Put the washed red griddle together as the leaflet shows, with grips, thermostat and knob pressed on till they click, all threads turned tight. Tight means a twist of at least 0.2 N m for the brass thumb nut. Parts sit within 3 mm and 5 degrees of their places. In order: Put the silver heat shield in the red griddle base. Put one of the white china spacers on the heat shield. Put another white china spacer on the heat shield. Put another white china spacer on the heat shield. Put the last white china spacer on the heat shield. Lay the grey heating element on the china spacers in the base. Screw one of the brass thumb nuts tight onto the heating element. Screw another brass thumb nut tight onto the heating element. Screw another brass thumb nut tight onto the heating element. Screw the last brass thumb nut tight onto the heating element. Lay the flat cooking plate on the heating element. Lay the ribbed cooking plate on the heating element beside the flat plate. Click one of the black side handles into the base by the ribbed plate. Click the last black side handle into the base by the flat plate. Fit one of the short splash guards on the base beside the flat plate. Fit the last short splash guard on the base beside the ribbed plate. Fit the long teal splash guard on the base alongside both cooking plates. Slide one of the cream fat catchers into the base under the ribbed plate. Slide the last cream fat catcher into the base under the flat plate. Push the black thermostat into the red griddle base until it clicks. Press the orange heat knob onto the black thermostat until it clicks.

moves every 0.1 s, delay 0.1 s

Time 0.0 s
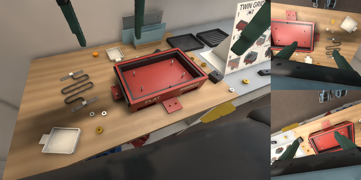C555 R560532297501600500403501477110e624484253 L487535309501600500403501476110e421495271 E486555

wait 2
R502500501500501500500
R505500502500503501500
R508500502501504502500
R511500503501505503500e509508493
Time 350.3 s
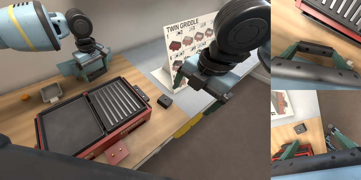C550 R546573299500600501557501418110e614524269 L454588347500600500433500426099e394529300 E510550

R540484468e533500461
R541485470e529500459
R540486474e527502458
R533489480499500500500
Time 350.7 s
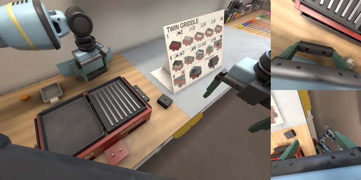C550 R564566286500600501557501418110e629524251 L454587347499600500432500427099e394529300 E510550

R524492487
R513496494
hold
hold
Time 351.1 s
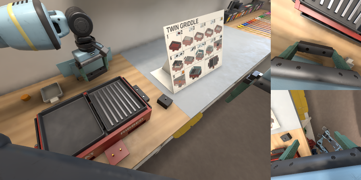C550 R573564281500600500557500418110e635525239 L454588347499600500432500427099e394529300 E510550

hold
B500500501
B499503509
B498507523
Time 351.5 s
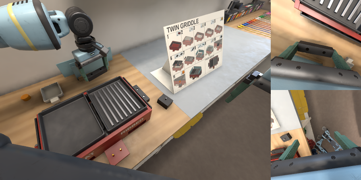C550 R573564281500600500557500418110e635525239 L454588347499600500432500427099e395529300 E510550

L498500500500500499500 B497511540
B496515553
B495518562
L500500500 B494519566
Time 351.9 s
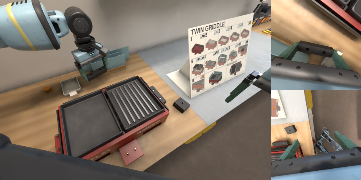C550 R573564281500600500557500418110e637525236 L454588347500600500432500427099e397529302 E510550

B494519566
B495517562
B496514552
B497511539
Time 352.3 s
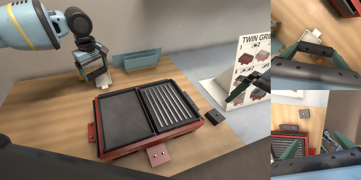C550 R573564281500600500557500418110e637525237 L455588347500600500432500427099e397529302 E510550

B498507524
B499503511
B501503511
B502507525
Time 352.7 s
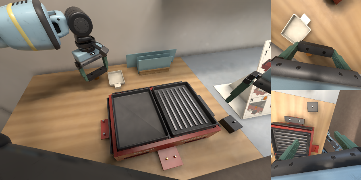C550 R573564281500600500556500417110e636525239 L455588347500600500431500427099e395529300 E510550

B502512542
B502516556
B502519564
B502521568
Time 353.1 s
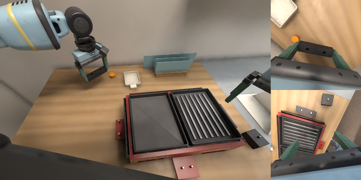C550 R573564281500600500557500418110e637525236 L454588347500600500432500427099e398529302 E510550

B502520566
B502517560
B501514550
B501511536
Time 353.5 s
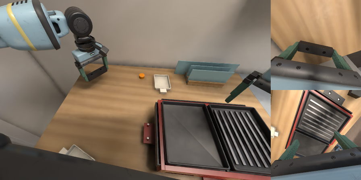C550 R573564281500600500557500418110e637525236 L455588347500600500432500427099e397529301 E510550

B501506520
hold
hold
hold
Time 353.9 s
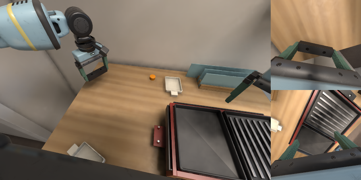C550 R573564281500600500556500417110e635525240 L455588347500600500431500427099e394529299 E510550

hold
hold
hold
hold
